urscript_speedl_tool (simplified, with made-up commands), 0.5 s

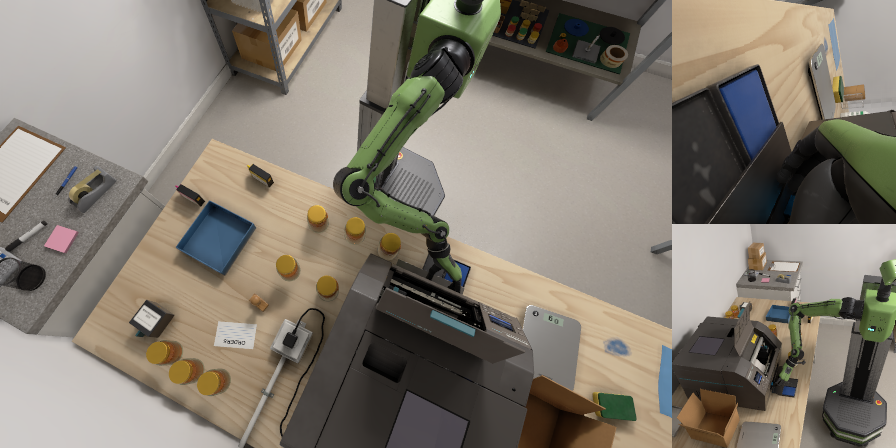R 299 1130 206, -31 77 -56, 92 9 -39, 46, tips 15 16 125, 21 77 126, 5 77 126, -12 78 121. Base. Camera 1172, -2 94 35, 100 2 0

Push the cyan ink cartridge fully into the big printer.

speedl(in_tool([-0.019, -0.002, 0.016, 0.00, 0.00, 0.00]), a=5)
rq_move(132)
set_thumb([0.000, 0.000, 0.000])
set_index([0.000, 0.000, 0.000])
set_middle([0.000, 0.000, 0.000])
set_ring([0.000, 0.000, 0.000])
set_base([0.000, 0.000, 0.000])
